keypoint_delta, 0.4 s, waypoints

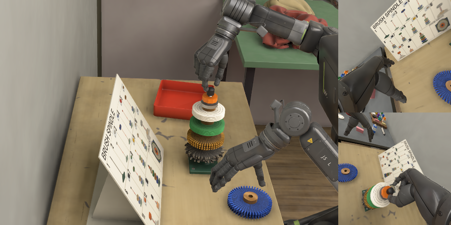R 164 750 1416, 0 100 1, -68 0 -73, 18, tips 15 24 124, 16 70 125, 6 44 74, -10 40 66, -22 39 59. L 217 842 1089, 0 100 0, 100 0 5, 96, tips 15 12 123, 21 -106 124, 4 -106 125, -13 -107 122, -28 -104 102. Base. Camera 1027, 3 51 86, 100 -6 0

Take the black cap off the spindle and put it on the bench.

R499517499494500500508500500t500500500i500500500m500500500r500499500l501500500 L500500500 B500500500
